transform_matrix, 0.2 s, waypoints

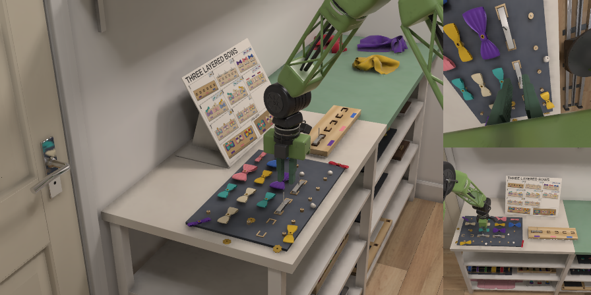R 752 72 71, 0 -1 -100, -90 -43 0, 20. Base. Camera -325 1056 910, 72 -52 -45, -60 -80 -3
matrix: 0.429 -0.903 0.002 0.752 -0.903 -0.429 -0.006 0.072 0.006 0.001 -1.000 0.071; gripper: 0.020
base: 0.000 0.000 0.000

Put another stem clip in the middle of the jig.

matrix: 0.429 -0.903 -0.001 0.743 -0.903 -0.429 -0.002 0.088 0.001 0.001 -1.000 0.064
